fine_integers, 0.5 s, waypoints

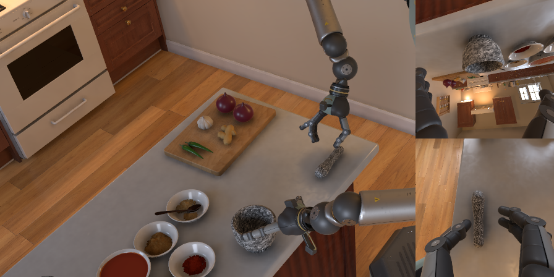R 421 -23 85, 38 42 -83, 77 -63 3, 49, tips 0 -34 145, 23 33 146, 0 33 146, -23 103 129. L 642 328 152, 52 -60 -60, 83 52 20, 126, tips 0 101 126, 23 -100 130, 0 -100 130, -23 -100 130. Camera 668 1390 1374, 7 -76 -64, -98 7 -18
42055,-2285,8498,-25307,-12140,-7965,4946,0,-3432,14463,2303,3284,14620,0,3284,14620,-2303,10256,12927,64213,32846,15229,11796,18996,-3328,12610,0,10114,12615,2303,-9974,13049,0,-9973,13049,-2303,-9973,13049

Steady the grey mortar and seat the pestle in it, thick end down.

38462,-3399,3979,-25312,-12126,-7969,4679,0,-3332,14463,2303,3184,14723,0,3184,14723,-2303,10209,12940,66637,29537,9056,11811,19003,-3324,12610,0,9071,13515,2303,-8986,13631,0,-8986,13631,-2303,-8986,13631
